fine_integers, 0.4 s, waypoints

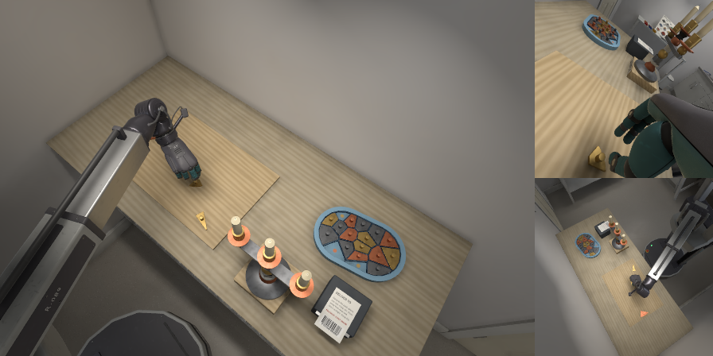R 659 261 94, 1 0 -100, -5 -100 0, 20, tips 15 30 122, 24 65 123, 6 65 123, -8 32 79, -18 32 71. Base. Camera 486 -277 971, 33 36 -87, 74 -68 1
65897,26132,9447,-31399,750,-94,2027,1519,2985,12207,2412,6527,12252,578,6495,12268,-841,3183,7855,-1782,3229,7061,0,0,0

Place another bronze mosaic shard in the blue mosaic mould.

65905,26250,3217,-31324,1018,-198,2004,1454,3024,12209,2410,6533,12252,576,6502,12266,-843,3166,7786,-1738,3251,7122,-4,14,0
